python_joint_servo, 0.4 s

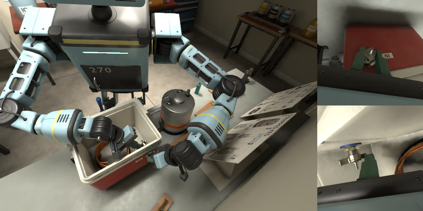R joints 90 15 -94 102 71 -46 64, 391 122 876, -1 62 -78, 38 -72 -58, 0. L joints 94 48 -88 93 114 -74 -118, 453 184 899, -30 -50 -81, 48 -81 33, 25. Torso joints 457. Base. Camera 709 156 1542, -64 8 -76, 6 100 6
right.servo_j([1.567, 0.270, -1.644, 1.776, 1.237, -0.810, 1.125])
right.gripper.move(0.000)
left.servo_j([1.633, 0.845, -1.529, 1.616, 1.994, -1.288, -2.063])
left.gripper.move(0.025)
torso.move(0.457)
base.move(0.000, 0.000, 0.000)

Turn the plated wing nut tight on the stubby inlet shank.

right.servo_j([1.669, 0.289, -1.630, 1.826, 1.280, -0.912, 1.155])
left.servo_j([1.631, 0.845, -1.529, 1.619, 1.996, -1.285, -2.063])
left.gripper.move(0.000)
